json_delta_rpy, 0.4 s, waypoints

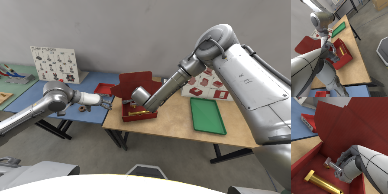R 556 113 83, 0 -1 -100, 97 25 0, 14, tips 17 37 133, 26 67 135, 7 67 135, -11 47 60. L 437 321 152, 16 6 -99, -34 94 0, 104, tips 9 10 133, 25 -111 135, 7 -113 135, -11 -43 71. Base. Head 6 50. Camera 132 13 671, 64 7 -77, 11 -99 0

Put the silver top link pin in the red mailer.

{"right": {"position": {"x": 0.2, "y": 0.6, "z": -50.8}, "rotation": {"roll": 0.5, "pitch": -0.2, "yaw": 0.1}, "grip": 0.00, "thumb": {"thumb_x": 2.0, "thumb_y": 17.0, "thumb_z": -6.0}, "index": {"index_x": -1.4, "index_y": -8.6, "index_z": -3.2}, "middle": {"middle_x": -0.6, "middle_y": -8.7, "middle_z": -3.6}, "ring": {"ring_x": 0.0, "ring_y": 0.1, "ring_z": 0.0}}, "left": {"position": {"x": 0.0, "y": -0.8, "z": 0.4}, "thumb": {"thumb_x": 0.2, "thumb_y": 0.2, "thumb_z": 0.2}, "index": {"index_x": 0.0, "index_y": -1.6, "index_z": 0.1}, "middle": {"middle_x": -0.1, "middle_y": -0.2, "middle_z": 0.0}, "ring": {"ring_x": 0.3, "ring_y": -0.5, "ring_z": -0.5}}, "base": {"forward": 0.3, "left": 0.0, "turn_left": 0.0}, "head": {"pan": -0.1, "tilt": 0.0}}
